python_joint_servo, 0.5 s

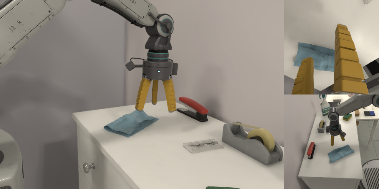R joints 4 40 78 62 31, 550 -35 74, -1 0 -100, -58 -81 1, 84. Torso joints 533. Camera 83 -601 303, 57 78 -25, 81 -59 3
arm.servo_j([0.072, 0.707, 1.365, 1.079, 0.546])
arm.gripper.move(0.084)
torso.move(0.533)

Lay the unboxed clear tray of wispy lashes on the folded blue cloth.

arm.servo_j([0.279, 0.860, 1.102, 1.183, 0.102])
arm.gripper.move(0.081)
